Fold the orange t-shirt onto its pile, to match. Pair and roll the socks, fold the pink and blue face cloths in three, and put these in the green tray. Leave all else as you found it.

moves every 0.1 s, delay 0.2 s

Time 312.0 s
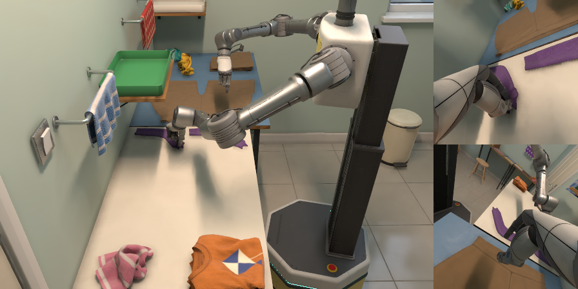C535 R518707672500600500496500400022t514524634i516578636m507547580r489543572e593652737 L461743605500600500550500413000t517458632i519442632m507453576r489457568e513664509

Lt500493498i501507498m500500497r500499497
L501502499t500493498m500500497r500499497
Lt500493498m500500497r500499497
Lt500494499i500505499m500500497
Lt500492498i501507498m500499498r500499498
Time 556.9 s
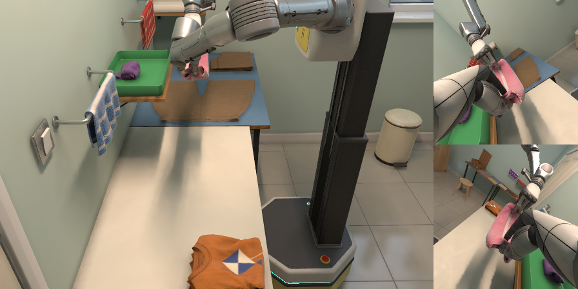C535 R485640616500599485500485401000t517540633i517562634m507548568r489546560e520532698 L485639569500599516500516401000t517459633i517438634m507452568r489453560e526562470

Rt501515494 Lt501486495
Rt501515494 Lt501486495
Rt501515494 Lt501487495
R500498502t501515495 L500498502t501487495
R491493505t501515495e498497494 L491494504t501487495
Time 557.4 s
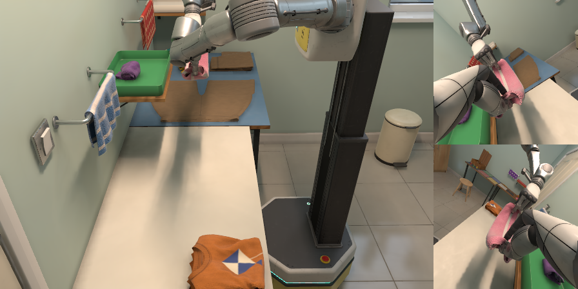C535 R485640616500599485500485401000t517540634i517562634m507548568r489546560e520532699 L485639569500599516500516401000t517459633i517438634m507452568r489453560e526562470

R482488507t501515495e498496492 L482489507t501486495
R477486508t501515495e498497492 L477487508500499500500t501486495
R476488508t501515494e497500493 L476487507t501487495
R476492506t501515494e493505494 L476491506t501487495
R476496504t501515494e490510495 L476496505t501487495
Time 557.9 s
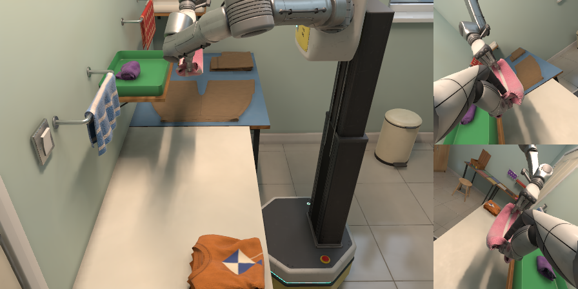C535 R478636619500599485500485401000t517540634i517562634m507548568r489546560e520530697 L478636571500599516500516401000t517459633i517438634m507452568r489453560e523562474

R476498504t501515495e489514495 L476499504t501486495
R475500504t501515495e489516496 L475500503t501486495
R475499503t501515495e489517496 L475499504t501487495
R476499503t501515495e488518495 L476499504t501487495
R476499504t501515494e488518494 L476499504t501487495
